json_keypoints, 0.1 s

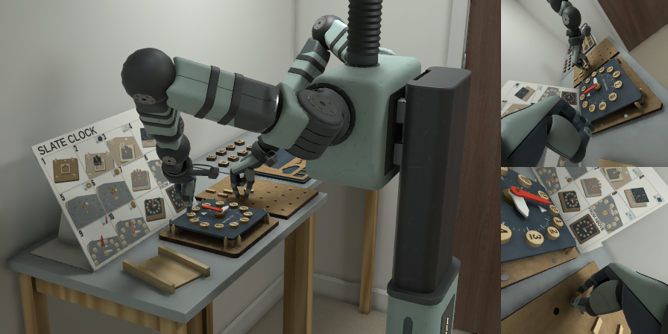R 440 -198 31, -1 0 -100, 96 26 -1, 1, tips 12 30 105, 13 51 106, 6 36 59, -8 34 52. L 406 111 111, 0 1 -100, -42 91 0, 0, tips 18 -37 67, 14 -40 105, 5 -36 62, -8 -34 55. Base. Camera -424 1337 741, 45 -83 -34, -88 -48 0
{"right": {"points": [440.8, -197.9, 151.3, 429.6, -201.1, 31.4, 450.2, -195.5, 31.2], "thumb": [12.5, 29.6, 105.2], "index": [13.5, 50.6, 106.3], "middle": [5.7, 36.4, 59.4], "ring": [-8.3, 33.7, 52.2]}, "left": {"points": [405.0, 110.6, 231.1, 401.3, 120.2, 111.1, 409.8, 102.1, 111.1], "thumb": [18.0, -37.2, 67.3], "index": [14.4, -40.1, 104.6], "middle": [4.7, -36.2, 62.4], "ring": [-8.1, -33.9, 55.2]}, "base": [0.0, 0.0, 0.000]}

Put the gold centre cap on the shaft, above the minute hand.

{"right": {"points": [440.6, -197.6, 165.7, 429.8, -200.7, 45.8, 449.1, -195.4, 45.6], "thumb": [13.4, 37.6, 102.9], "index": [14.7, 41.7, 103.7], "middle": [5.7, 36.4, 57.7], "ring": [-8.3, 34.8, 51.4]}, "left": {"points": [404.9, 111.1, 231.1, 401.2, 120.6, 111.1, 409.7, 102.5, 111.0], "thumb": [18.0, -37.3, 67.3], "index": [14.2, -40.1, 104.8], "ring": [-8.2, -33.5, 55.6]}, "base": [-0.1, 0.0, 0.000]}
